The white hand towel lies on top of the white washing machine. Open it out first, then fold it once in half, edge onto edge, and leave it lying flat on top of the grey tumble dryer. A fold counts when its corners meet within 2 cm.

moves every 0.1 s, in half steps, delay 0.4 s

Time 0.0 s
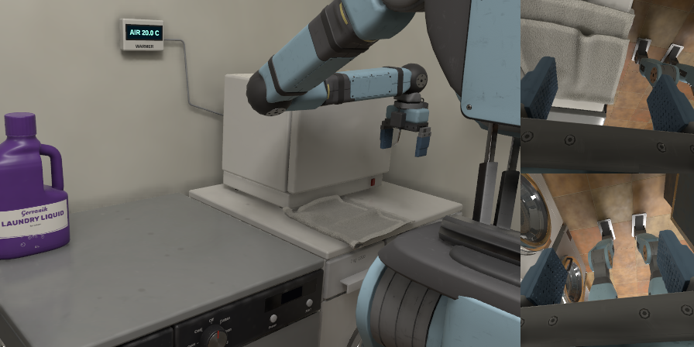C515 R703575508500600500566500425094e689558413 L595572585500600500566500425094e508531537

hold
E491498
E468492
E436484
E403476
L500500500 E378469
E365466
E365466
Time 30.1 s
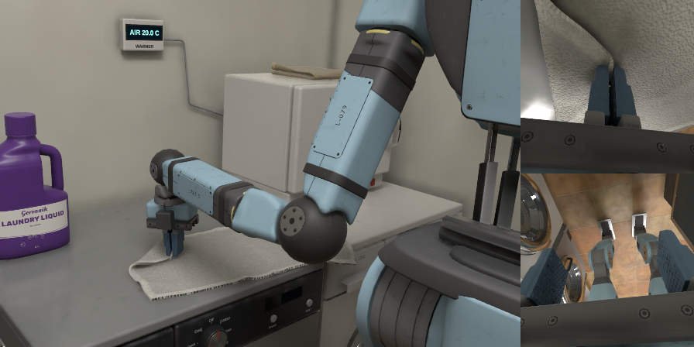C515 R703575508500600500566500425094e689558413 L461615511507600499597493477003e523569436

L466466507
L452462512
L443470514
L436484515
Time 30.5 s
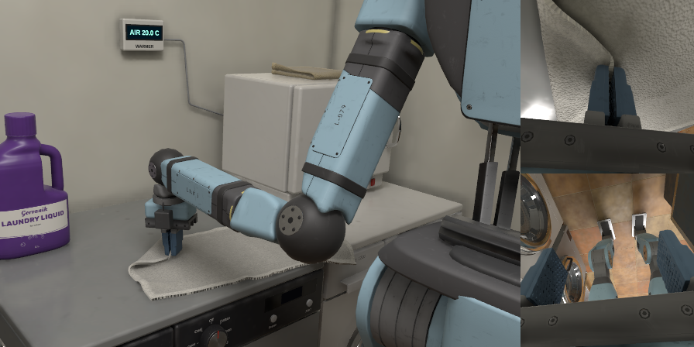C515 R703575508500600500566500425094e689558413 L459613511507600499597493477003e522569436

L434500516501500502500
L436514515501500506500e467490533
L442522512501500506500
L450522511501500506500
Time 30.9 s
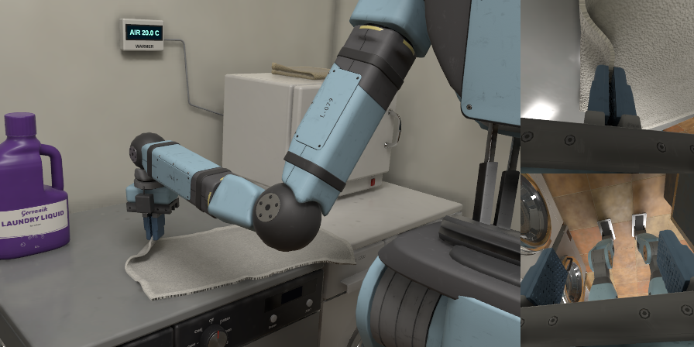C515 R703575508500600500566500425094e689558413 L447607514507600499597493477003e512565441

L456516510503500505500
L461514507503500505500
L464510504501500506500
L477506502
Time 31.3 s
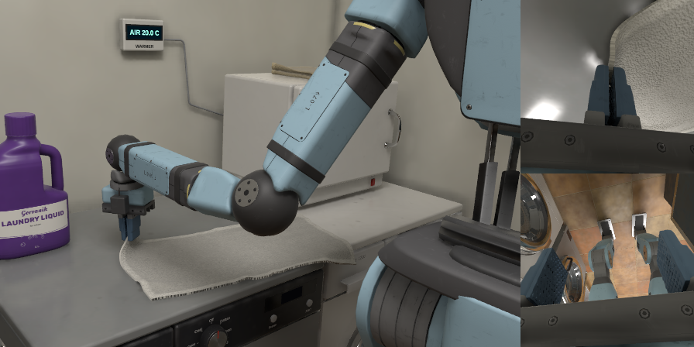C515 R703575508500600500566500425094e689558413 L434611517503600499597496477003e504563448

hold
hold
hold
hold
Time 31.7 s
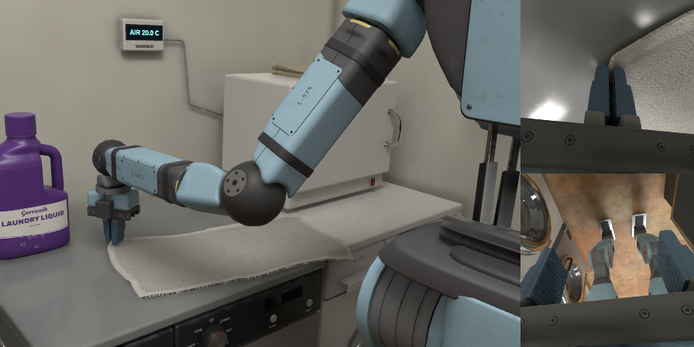C515 R703575508500600500566500425094e689558413 L427613518500600500597500477003e501561451

L496498502500500500532
L492496502
L492488502
L494478501
L496458502
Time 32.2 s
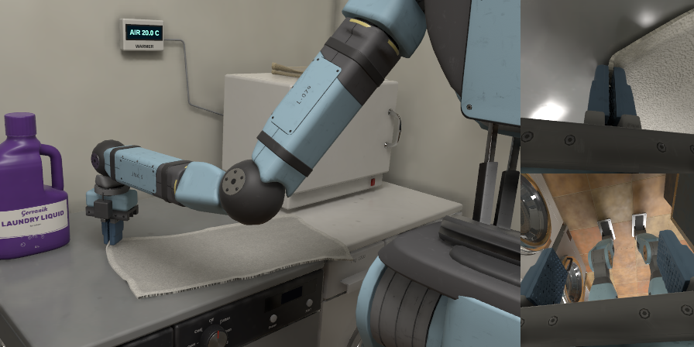C515 R703575508500600500566500425094e689558413 L427613518500600500597500477003e501561451

L502440499500498500500
L512442488496490500500
L523454478489482501500e509504487
L531466472485476501500e516510488
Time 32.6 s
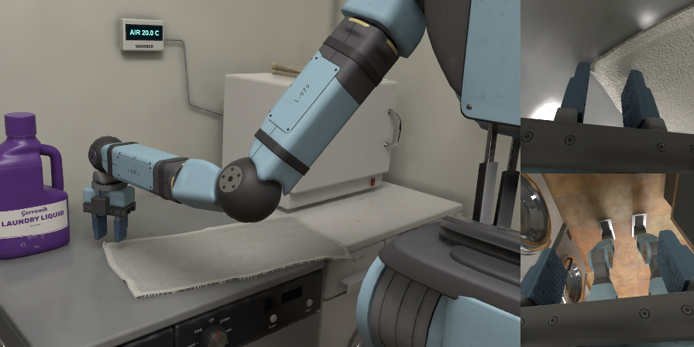C515 R703575508500600500566500425094e689558413 L425610518500600500597500477035e499559451

L535470470483474501500
L534472468483474501500
L532474469485476501500
L520484482491484500500
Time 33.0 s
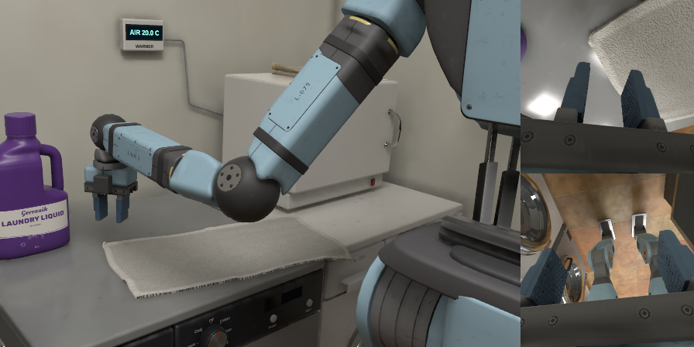C515 R703575508500600500566500425094e689558413 L429598515500600495599500487035e500560447

hold
hold
hold
L546500509499496498500
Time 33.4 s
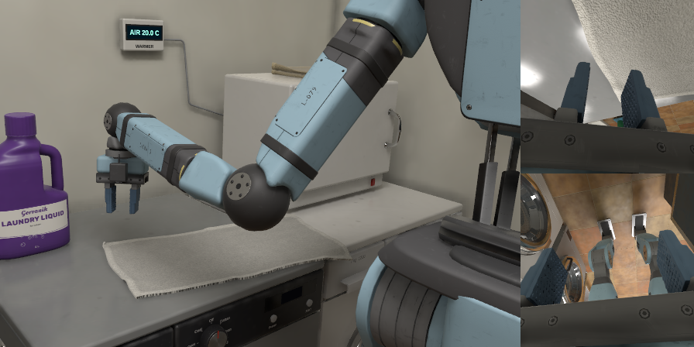C515 R703575508500600500566500425094e689559413 L436592509500599483600500505035e503561444

L593500518499490498500
L611500522498488501500e543520479
L609500523498488501500e519498460
L606502522499488498500e503488454
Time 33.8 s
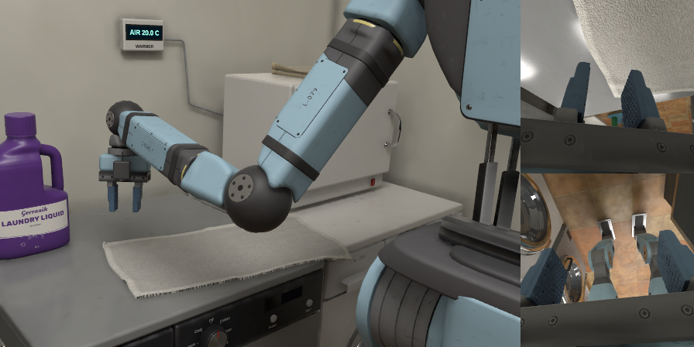C515 R703575508500600500566500425094e689559413 L437592509501598483600500507035e505562444

L606502522501488497500e494484461
L608502522499488498500e488482466
L609500523499488498500e483480473
L609502523499486498500e477478480
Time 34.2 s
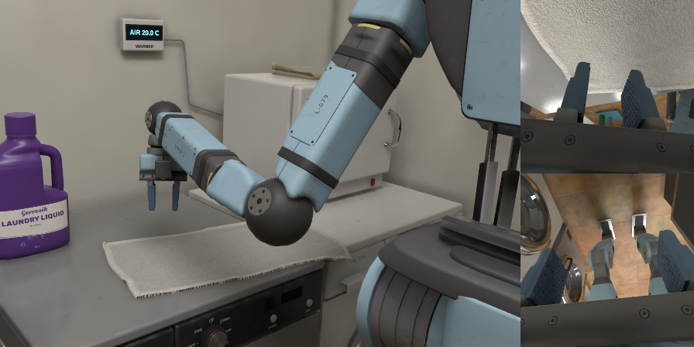C515 R703575508500600500566500425094e689558413 L461592514502598482599501516035e511564437

L608502522499486498500e471476490
L608502522499488498500e466478499
L609500523501488497500e463480511
L611500522499488498500e459480522
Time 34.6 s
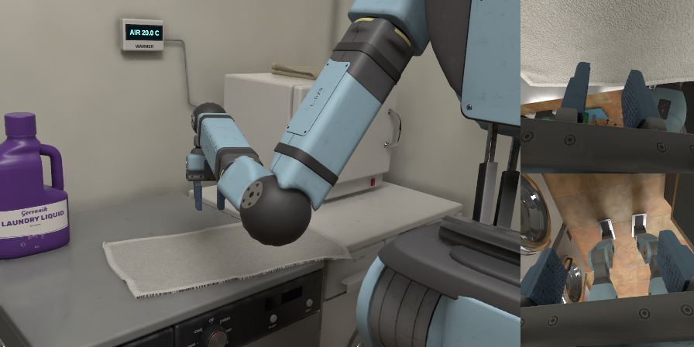C515 R703575508500600500566500425094e689558413 L484592519504598482597501525035e508559431

L609502523499488498500e456480534
L609502523499488498500e455482546
L609502523499488498500e455484559
L608502522499488498500e464490568
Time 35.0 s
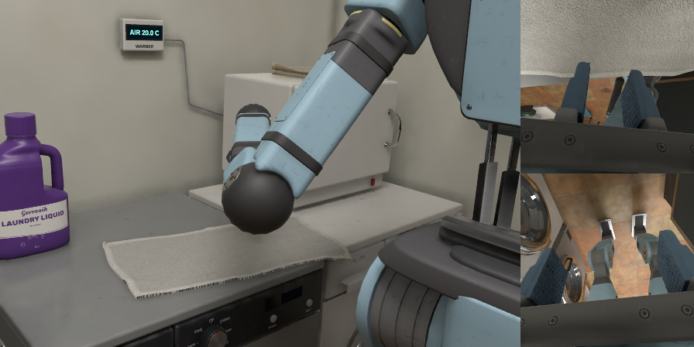C515 R703575508500600500566500425094e689559413 L505592523506598482595500533035e502556432

L608500522499488498500e478500575
L609500523499486498500e493510579
L602500522499488498500e497508581
L564500514e495502555
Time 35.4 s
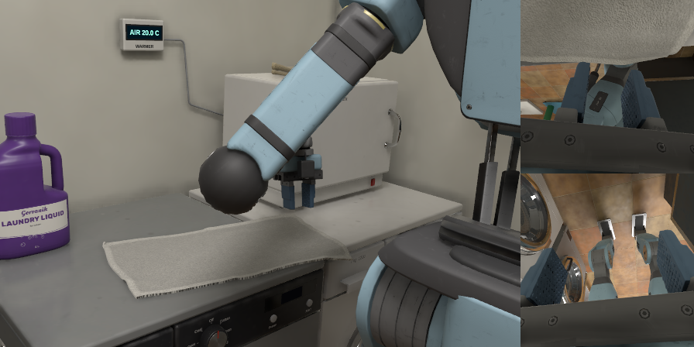C515 R703575508500600500566500425094e689558413 L532593528508598482591501542035e491552446

L520502506499498498500e496498520
L502500499
hold
L500500500
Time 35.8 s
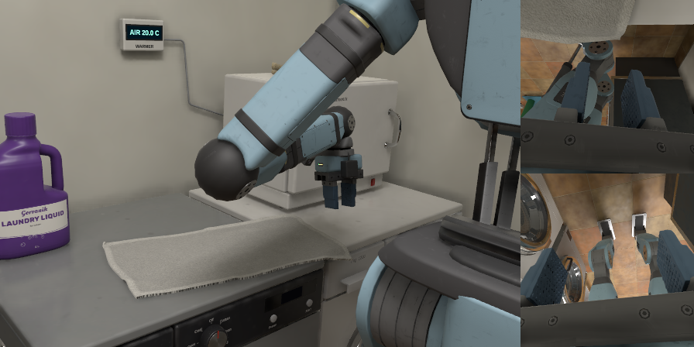C515 R703575508500600500566500425094e689558413 L552593532509598482587501549035e490553459

hold
L501502502
hold
hold
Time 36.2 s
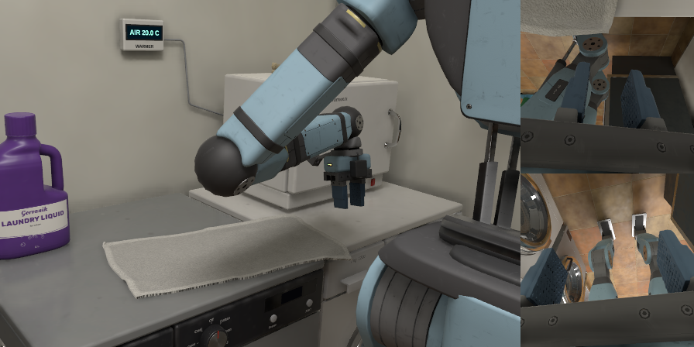C515 R703575508500600500566500425094e689558413 L555593533510598482587500550035e490553462

hold
L481524525508500507500
L463546549517502516500
L458556556520504519500
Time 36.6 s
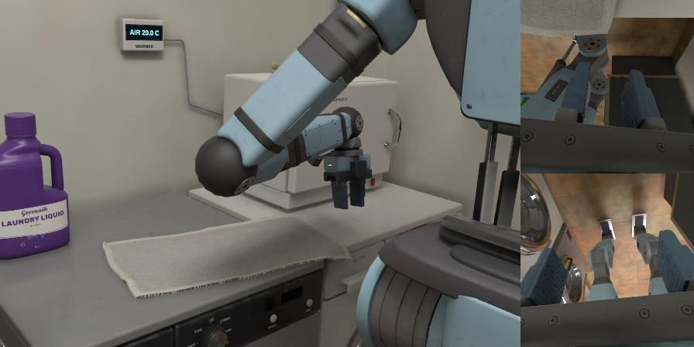C515 R703575508500600500566500425094e689558413 L555593533510598482587500550035e490553462

L461556552519504517500
L473556535514502511500
L488554517
L495544504
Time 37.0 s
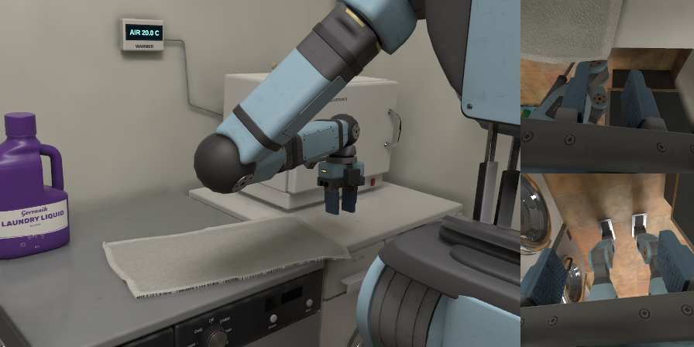C515 R703575508500600500566500425094e689558413 L549601541501600491587504549035e489552465

L498532501
L500526500
L502522499
L502512499
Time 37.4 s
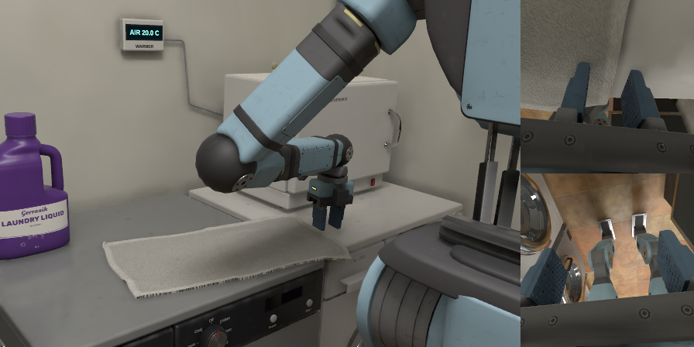C515 R703575508500600500566500425094e689558413 L545613546496600497587505548035e490553466

L500504500
hold
hold
L495504498500500500465
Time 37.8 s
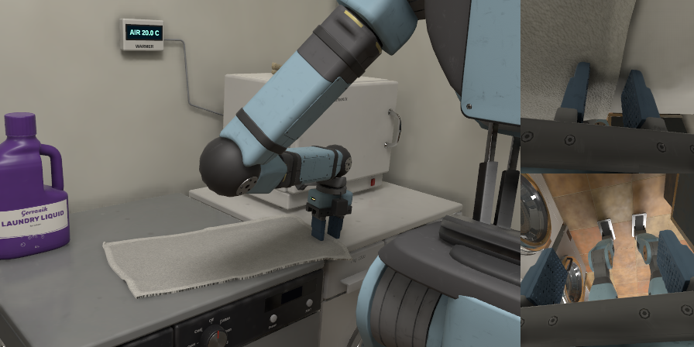C515 R703575508500600500566500425094e689558413 L545617546496600497587505548036e491554466

L491504495
L488504493
L490504494
L488506494
L488506494
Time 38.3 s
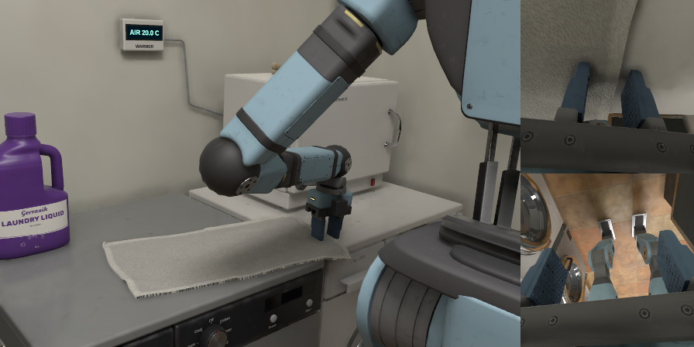C515 R703575508500600500566500425094e689558413 L544617546495600498587505548015e491554465

L491506495
hold
hold
hold
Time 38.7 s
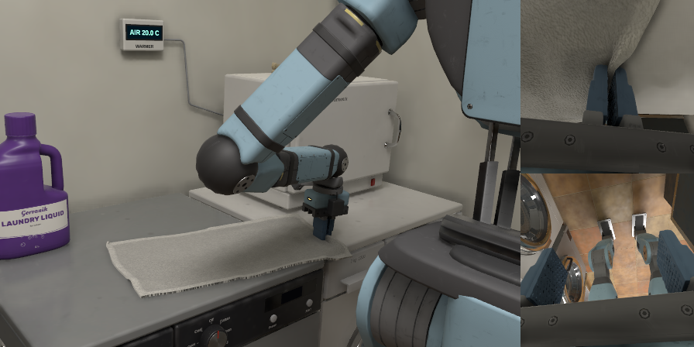C515 R703575508500600500566500425094e689558413 L542616545496600498587505548005e490553464

L493502495507500488500
L487496491514500473500
L483490488518500467500
L481490489518498469500
L485488492518498469500
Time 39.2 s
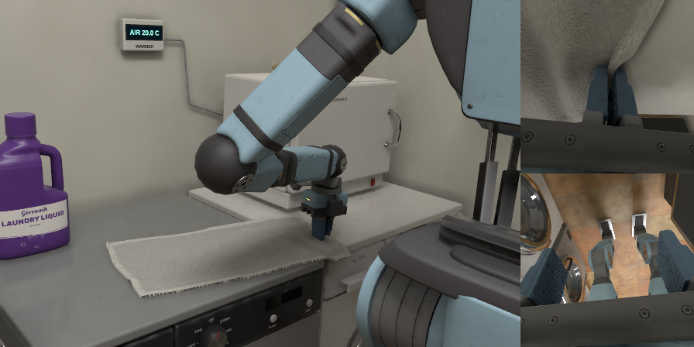C515 R703575508500600500566500425094e689558413 L542616545497600498587503548005e489552461

L485486492518500467500
L484486490518500467500
L484488490518500469500
L484490490518500469500
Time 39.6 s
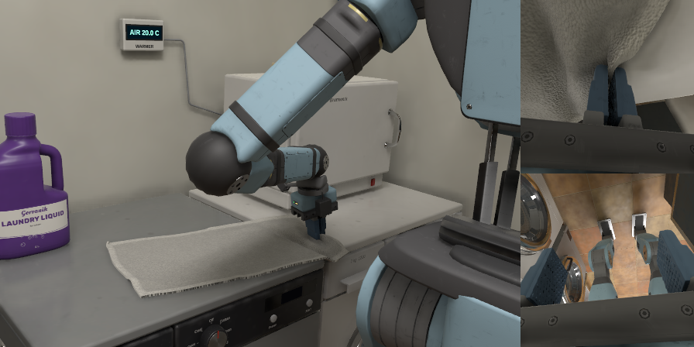C515 R703575508500600500566500425094e689558413 L539615543517598509586481548004e487549450

L482490491518500469500
L480486490516500473500
L473482486513500476500
L466476481
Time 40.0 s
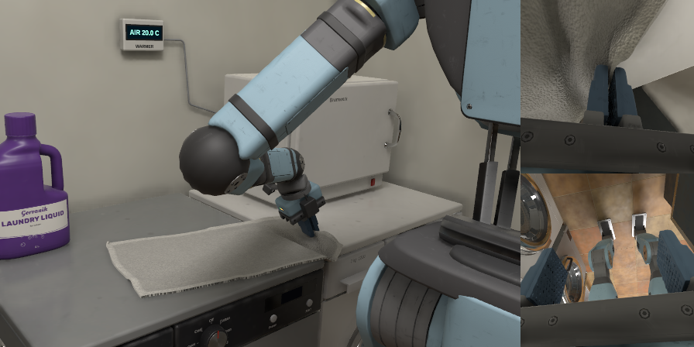C515 R703575508500600500566500425094e689558413 L535611540542588523576452543004e487544436

L457472474e502482463
L447476468e526500452
L437482461e539510448
L429488459e544512452
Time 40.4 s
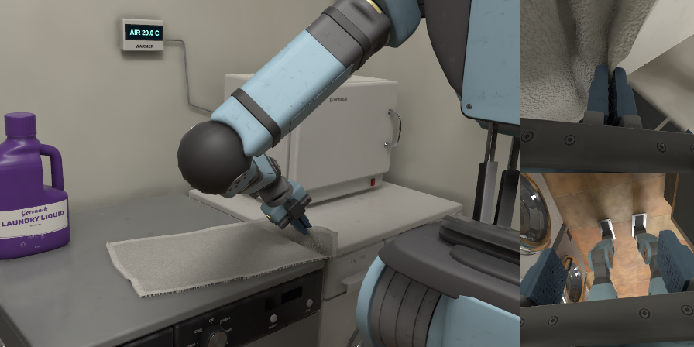C515 R703575508500600500566500425094e689558413 L530608537558575532565434536004e487541428

L424494457e536506460
L420500454e533506467
L419502450e526504472
L417502451499498498500e511492477
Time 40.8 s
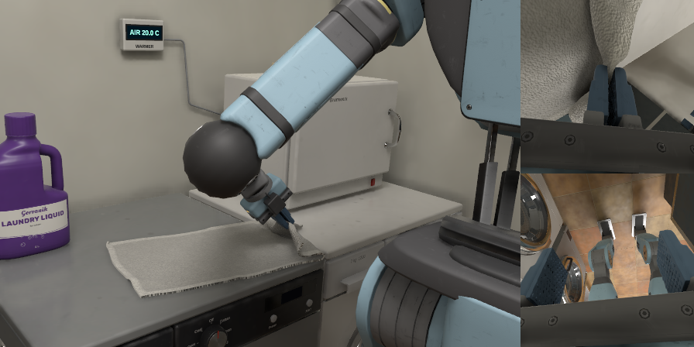C515 R703575508500600500566500425094e689558413 L517603530558575532565434536004e494541417

L415500452e509494482
L415500452e514502487
L417502451e505496491
L417502451e493488495
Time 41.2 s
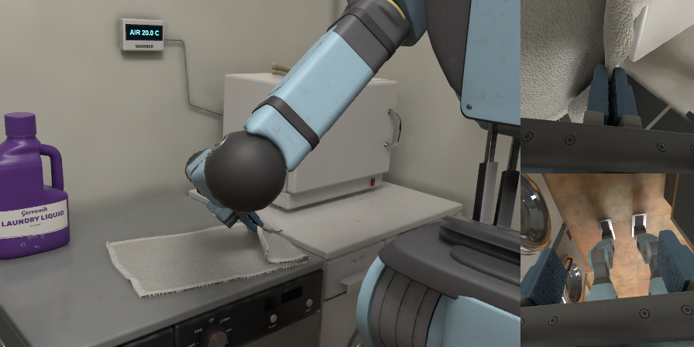C515 R703575508500600500566500425094e689558413 L499602519558574532565433536004e499541411

L417500451e501502502
L420502454e502506504
L426504458500498500500
L433504461
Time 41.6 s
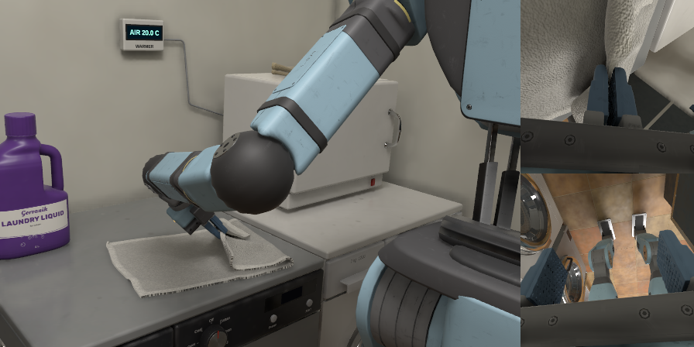C515 R703575508500600500566500425094e689558413 L480602508558574533564433537004e500540409

L444506467
L467504482
hold
hold
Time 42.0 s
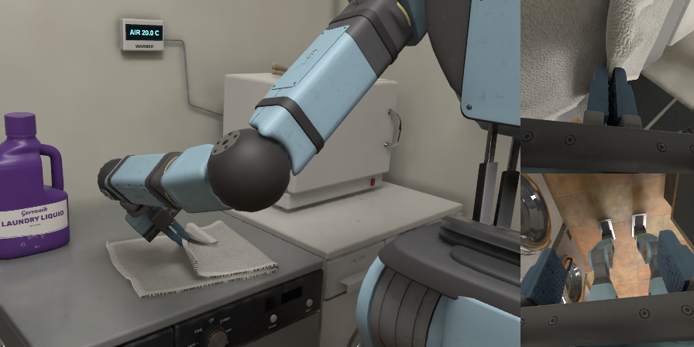C515 R703575508500600500566500425094e689559413 L463603498558574533564433537004e498539410

L502500499
hold
hold
hold
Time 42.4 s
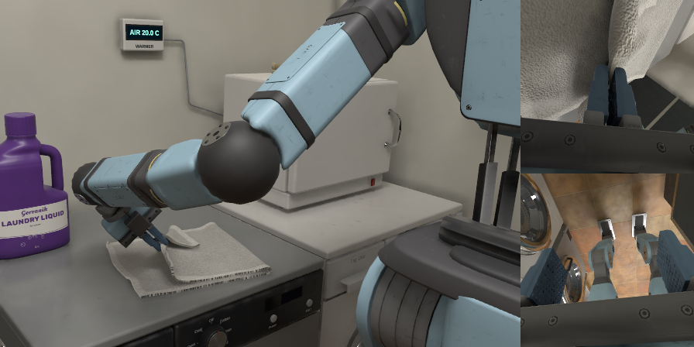C515 R703575508500600500566500425094e689559413 L457603495558574533564433537004e496539411

hold
L501500497
hold
L500500500
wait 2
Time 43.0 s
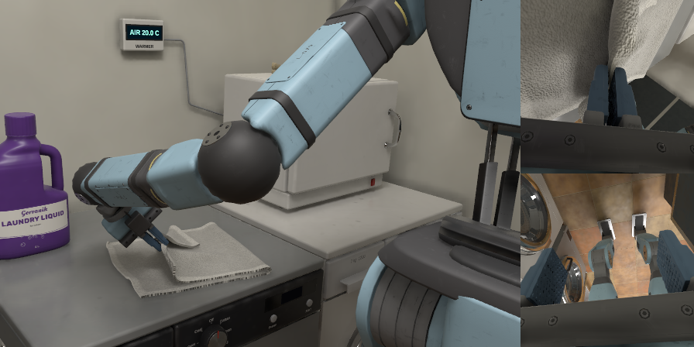C515 R703575508500600500566500425094e689559413 L457603495558574533564433537004e497539411

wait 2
L487500486503500496500
L474500473504500494500
L469502468504500494500
L470504470504500494500
L474512479505500493500
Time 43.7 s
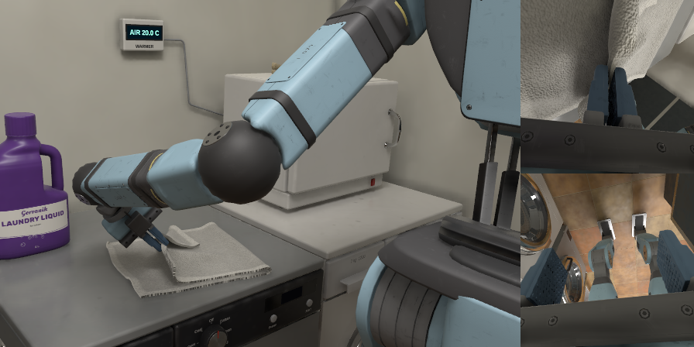C515 R703575508500600500566500425094e689559413 L457603495558574533564433537004e497539411

L480520492505500493500
L487526502504500494500
L491526504502500495500
L495526507502500495500
